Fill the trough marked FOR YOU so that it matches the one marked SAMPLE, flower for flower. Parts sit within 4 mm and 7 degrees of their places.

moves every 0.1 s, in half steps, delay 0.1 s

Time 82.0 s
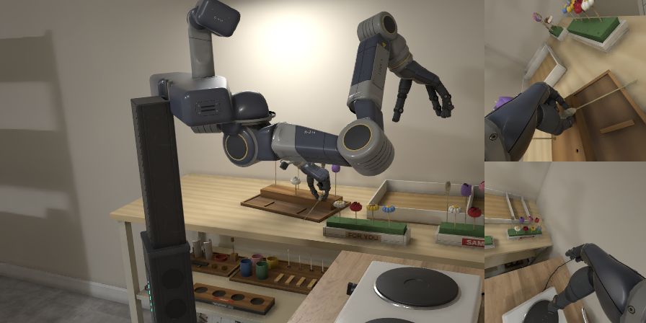C515 R601564569501600501598499521096t515488623i521606624m504606625r487607622l472604602e555567511 L565672750514598513416505553006t515467624i515436625m507457574r490459566l479461559e480578733

Lt500499500i500501500
Lt500495499i500504499m500500499r500500499
Lt500491497i501508497m500500497r500500497l500500498
Lt501489496i502510496l501500497
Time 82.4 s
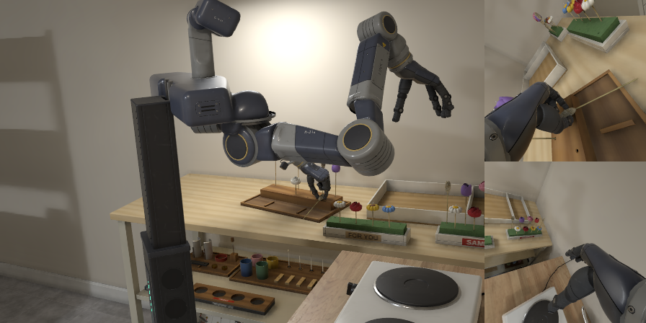C515 R601564569501600501598499521096t515488623i521606624m504606625r487607622l472604602e555567511 L565672750514598513416505553004t515466625i515437625m507457574r490459566l479461559e480578733

Li502510497m500500497r500500497
Lt501489496i502511497m500500497r500500497l501499497
Lm500500497
Lt501490497i501511497m500500497r500500497l500500498
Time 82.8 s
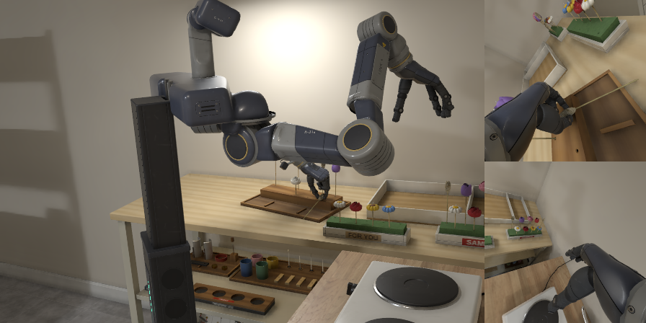C515 R601564569501600501598499521096t515488623i521606624m504606625r487607622l472604602e555567511 L565672750514598513416505553002t515464624i516438625m507457570r490459562l479461556e480578733

Lm500500497r500500497l500500498
hold
Lm500500497r499499497l500499498
L499496497
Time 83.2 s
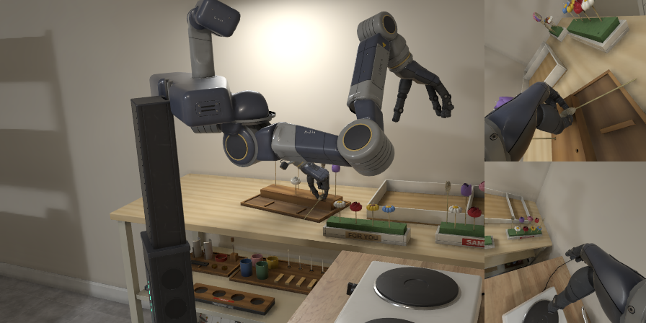C515 R601564569501600501598499521096t515488623i521606624m504606625r487607622l472604602e555567511 L565672750514598513416505553003t515465624i515438625m507456566r491460559l479460553e480578733

L499486497
L498474499t501489497m500499498r500499499l500499499
L498468499501500498500
L500466494504500495500
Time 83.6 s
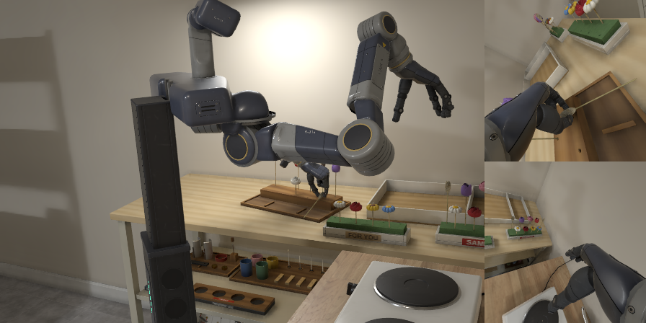C515 R601564569501600501598499521096t515488623i521606624m504606625r487607622l472604602e555567511 L565670750514598513416505553003t515465624i515438625m507456564r490459557l479459552e480576733

L507458485509504486500
L513450479514506477500
L518444470518506470500
L519438462523506468500
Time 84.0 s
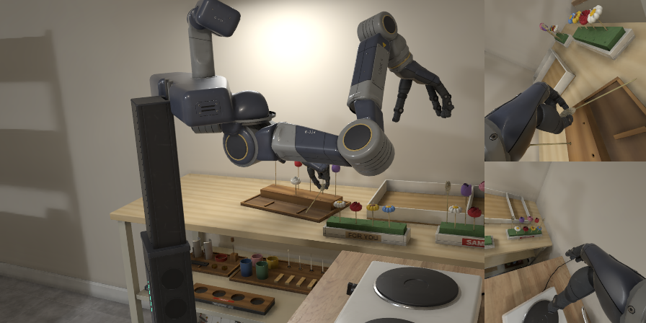C515 R601564569501600501598499521096t515488623i521606624m504606625r487607622l472604602e555567511 L567661747524595519418510556003t515465624i515438625m507455563r490458556l478459551e474571734

L517438455523502468500
L517440449523498468500
L513444439525494468500
L509448434526490471500
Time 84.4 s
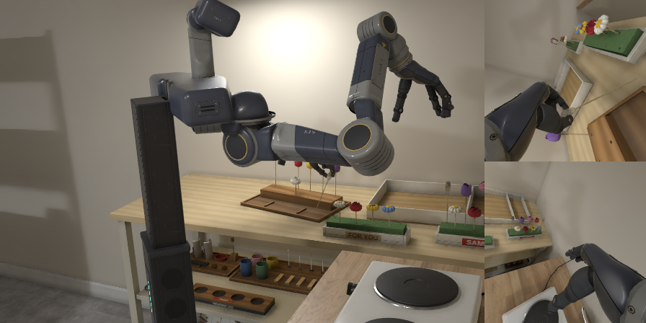C515 R601564569501600501598499521096t515488623i521606624m504606625r487607622l472604602e555567511 L572647738547581534422519560003t515465624i515438625m507455563r490458556l478459551e461572734

L502454429527486475500
L499460426528482478500
L495468425531478483500
L492474426532476487500
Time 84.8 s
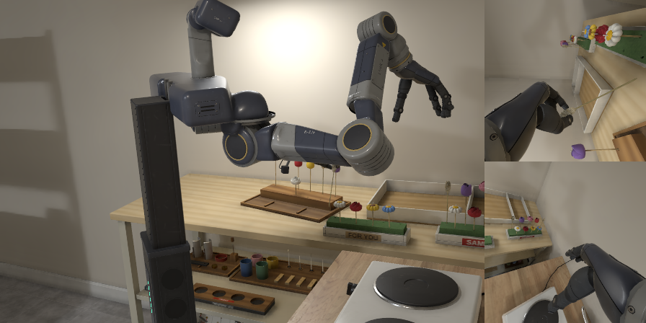C515 R601564569501600501598499521096t515488623i521606624m504606625r487607622l472604602e555567511 L574635724556562555420523556003t515465624i515438625m507455563r490458556l478459551e457576734

L491482432532474491500e582530499
L489488436533472496500e600544490
L490494440532470498500e608560478
L491498444531472502500
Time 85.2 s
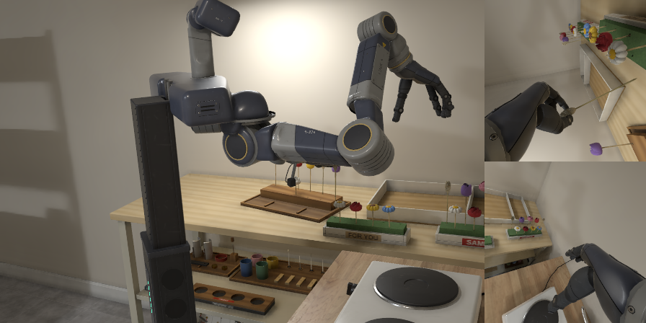C515 R601564569501600501598499521096t515488623i521606624m504606625r487607622l472604602e555567511 L572630709548542578412516545003t515465624i515438625m507455563r490458556l478459551e473583733

L493502449530474504500
L495504456530476504500
L496504459528476505500
L495506463525478506500
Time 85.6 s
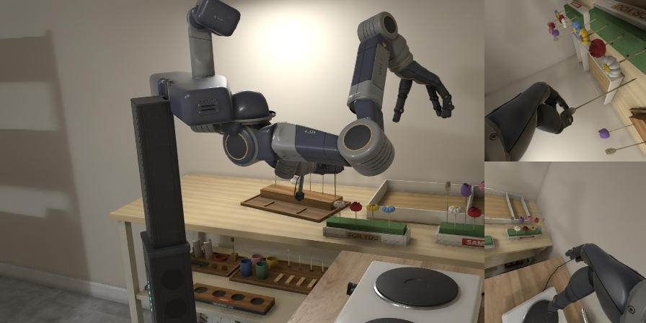C515 R601564569501600501598499521096t515488623i521606624m504606625r487607622l472604602e555567511 L570630698530522593405506530003t515465624i515438625m507455563r490458556l478459551e495596725

L495510475518486504500
L497512491
L496510499
L497504503500500500500
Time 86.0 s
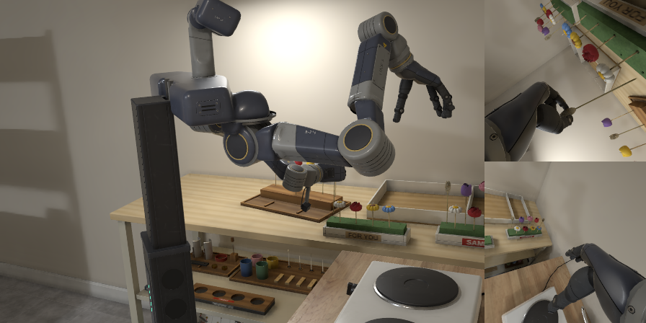C515 R601564569501600501598499521096t515488623i521606624m504606625r487607622l472604602e555567511 L569631692520511597402500520003t515465624i515438625m507455563r490458556l478459551e505603716

hold
hold
L498498499
hold
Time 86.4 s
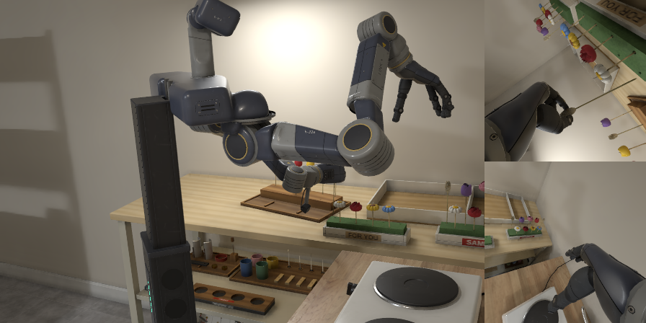C515 R601564569501600501598499521096t515488623i521606624m504606625r487607622l472604602e555567511 L569632693520511597402500520003t515465624i515438625m507455563r490458556l478459551e505603716

L497498501
hold
hold
hold
L497506501501500496500
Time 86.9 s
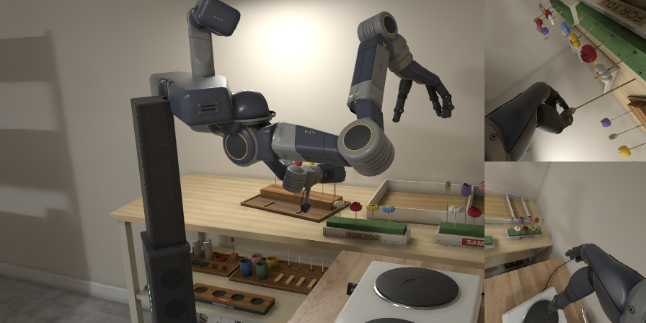C515 R601564569501600501598499521096t515488623i521606624m504606625r487607622l472604602e555567511 L569632693520511597402500520003t515465624i515438625m507455563r490458556l478459551e505603716

L497512501502500494500e493516496
L497514501502500494500e489522494
L497514501499500496500e487522496
L497514501e487520496
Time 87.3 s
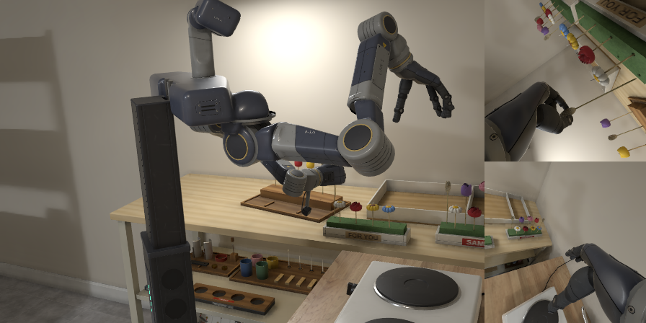C515 R601564569501600501598499521096t515488623i521606624m504606625r487607622l472604602e555567511 L569634693520509598402503520003t515465624i515438625m507455563r490458556l478459551e503606715

L497512501e487518496
Le493510496
hold
hold
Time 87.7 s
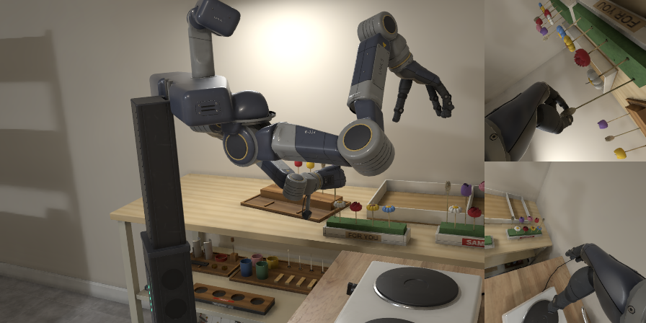C515 R601564569501600501598499521096t515488623i521606624m504606625r487607622l472604602e555567511 L569637693520509598402504520003t515465624i515438625m507455563r490458556l478459551e501609715

L497508501501500496500e495512496
L496518501502500492500e488522492
L496524501502500494500e484524491
L496524501t500492498i501508498r500499499e486522491
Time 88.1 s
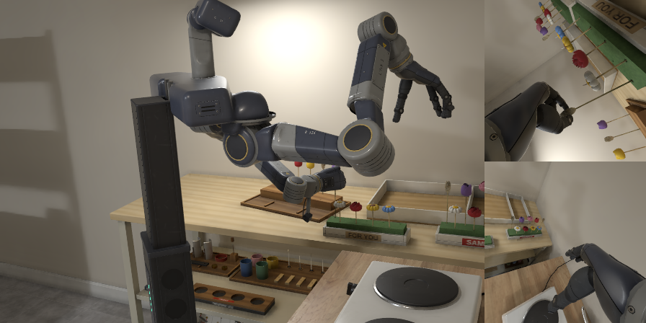C515 R601564569501600501598499521096t515488623i521606624m504606625r487607622l472604602e555567511 L569639693520508598402506520003t515465624i515438625m507455563r490458556l478459551e499612714

L497520501t500497499i500503499r500499500
L498512499t500501500i500499500r500501500
L498506499t500502500i500498500r500501500
Lt500503500i500497500
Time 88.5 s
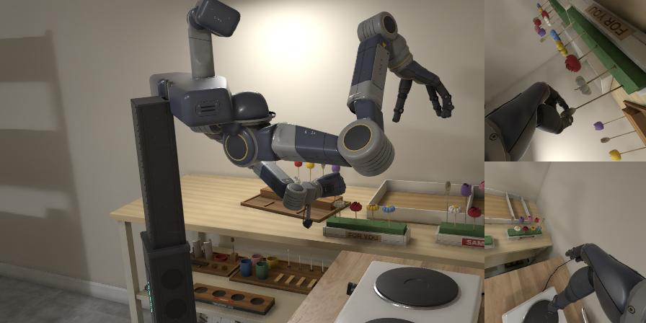C515 R601564569501600501598499521096t515488623i521606624m504606625r487607622l472604602e555567511 L569643693520507598402507520005t515466624i515437625m507455563r490458556l478459551e497615712

Lt500504500i500496500
Lt500507500i500495500m500501505r500501502l500500503
Li500498500m500502507r500501506l500501503
Lm499501509r500501505l500501504
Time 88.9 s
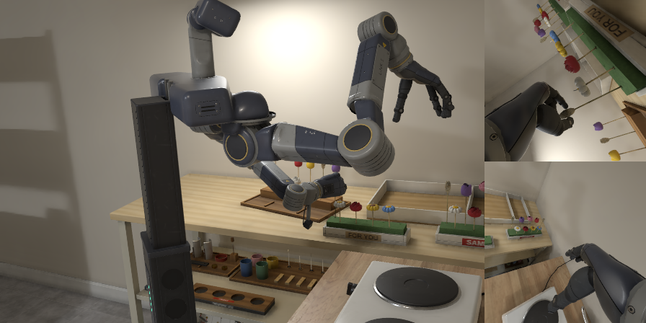C515 R601564569501600501598499521096t515488623i521606624m504606625r487607622l472604602e555567511 L569643693520508598402507520011t515470624i515433625m507456564r490459557l478459552e497615712

L497498497l501502504
L492490479m500499504r500500502l500500503e496516486
L490480459t501505500i500496500r500500502l500500502e492534474
L488474452498500499500t500508500i499492500r500500502l500500502e486544464
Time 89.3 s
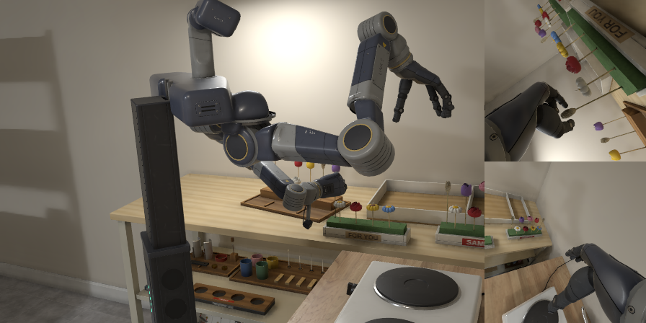C515 R601564569501600501598499521096t515488623i521606624m504606625r487607622l472604602e555567511 L568642691520508598402507520015t515474624i515432625m506457572r490460562l479461557e497617711

L490468461496498499500i500493500m500500501r500500502e478546464
L503462511489492496500r500500502e469530484
L517458564480486496500i500499500r500500502l501500501
L525458598474482496500
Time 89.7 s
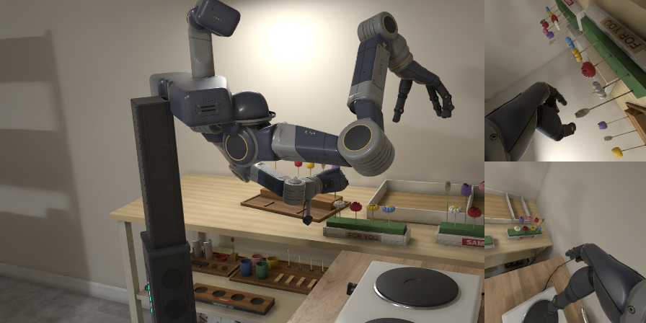C515 R601564569501600501598499521096t515488623i521606624m504606625r487607622l472604602e555567511 L568636685517512598402509516026t515481624i515424625m507457574r490460565l478461559e492625705

L529464612470480495500
L531476617468480494500
L531484619466480493500
L530490621466478493500e498478520
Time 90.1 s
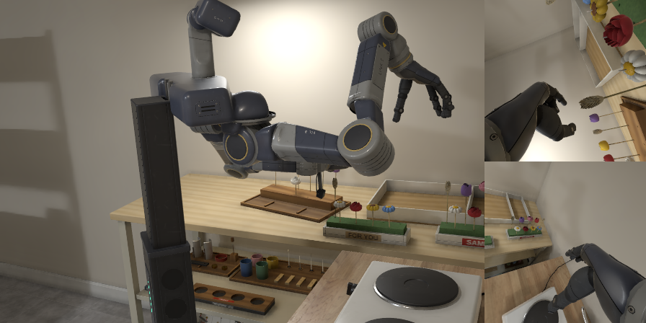C515 R601564569501600501598499521096t515488623i521606624m504606625r487607622l472604602e555567511 L574629709503533594401514498026t515482624i515424625m507457574r490460566l479461559e487623710

L530494621468478494500e508472521
L528500621468480494500e513472519
L526508614470482495500e516474516
L518526594478486495500e510486509
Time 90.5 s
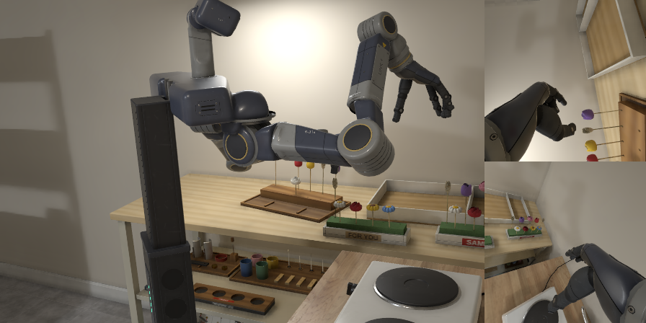C515 R601564569501600501598499521096t515488623i521606624m504606625r487607622l472604602e555567511 L581629736490556582404515478026t515482624i515424625m507457574r490460566l479461559e488617714

L509544570487492496500e501498503
L500548544492496498500
L495540522
L496522507
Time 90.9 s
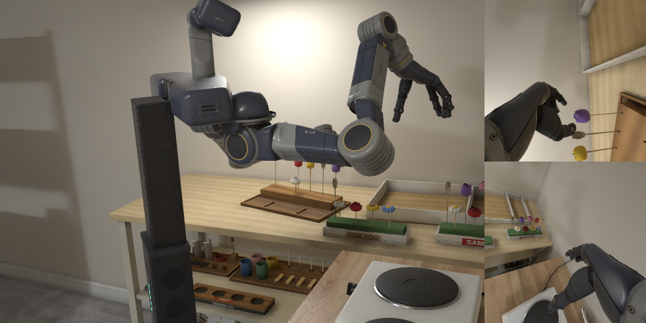C515 R601564569501600501598499521096t515488623i521606624m504606625r487607622l472604602e555567511 L583637752485566573406513468026t515482624i515424625m507457574r490460566l479461559e489616715

L497506501
L498500499
hold
L498500499
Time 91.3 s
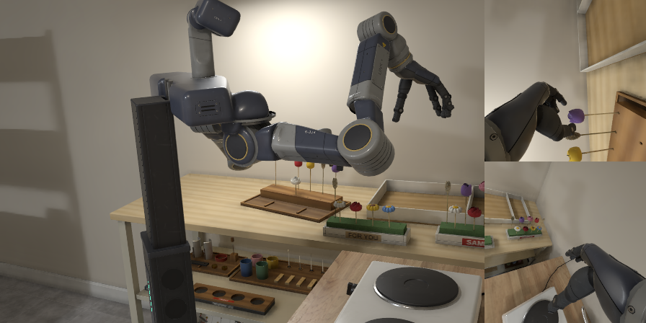C515 R601564569501600501598499521096t515488623i521606624m504606625r487607622l472604602e555567511 L583640753485566573406514469026t515482624i515424625m507457574r490460566l479461559e488617715

L496508505
L494518513
L493520515
L494518513
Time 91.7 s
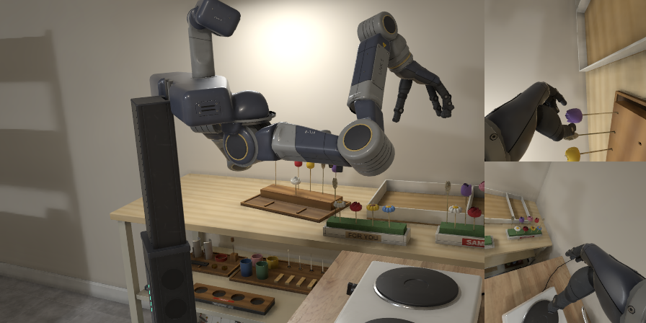C515 R601564569501600501598499521096t515488623i521606624m504606625r487607622l472604602e555567511 L583642754485566574406514469026t515482624i515424625m507457574r490460566l479461559e487618715

L494516511
L498512508
L496506505
hold
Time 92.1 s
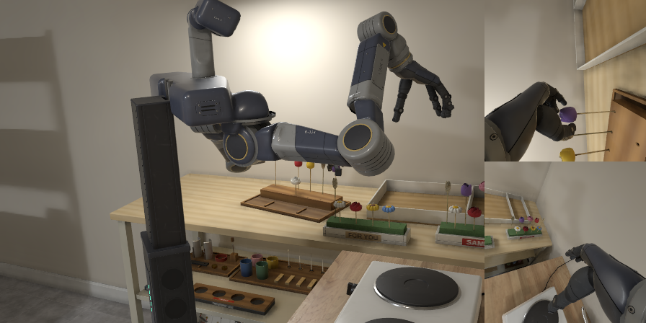C515 R601564569501600501598499521096t515488623i521606624m504606625r487607622l472604602e555567511 L582646757485566574406514469026t515482624i515424625m507457574r490460566l479461559e487619714

hold
Lt500495500i500504500
hold
Lt500495500i500504500
Lt500496500i500504500
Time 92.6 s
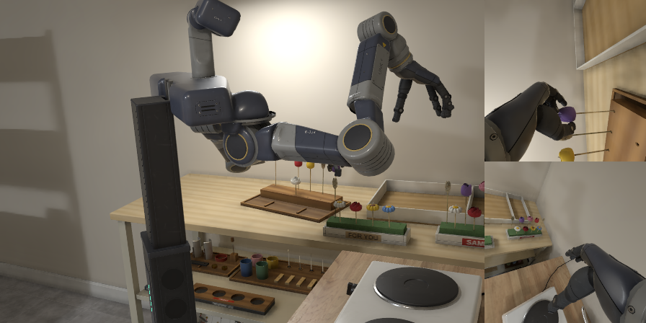C515 R601564569501600501598499521096t515488623i521606624m504606625r487607622l472604602e555567511 L582646757485566574406514469022t515479624i515427625m507457574r490460566l479461559e486619714

Lt500496500i500504500
Lt500496500i500504500
Lt500499500i500501500
L498500499t501495499i501505499m500500499r500500499l500500499
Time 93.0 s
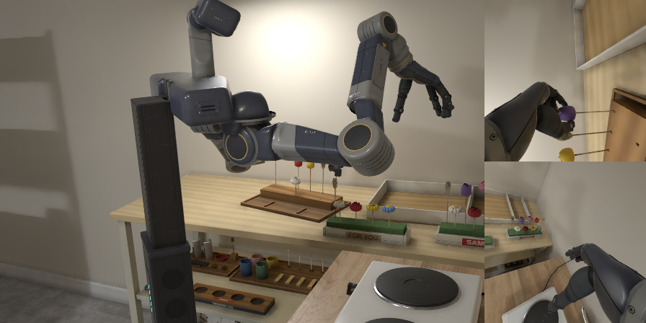C515 R601564569501600501598499521096t515488623i521606624m504606625r487607622l472604602e555567511 L582646757485566574406514469017t515475625i515430626m507457574r490460566l479461559e486619714

Lt501491498i501510498m500500497r500500497l500500497
Lt501489497i501511497
Lt501488497i501512497m500500497r500500497
Lm500500497r500500497l501500498
Lm500500497l501499498
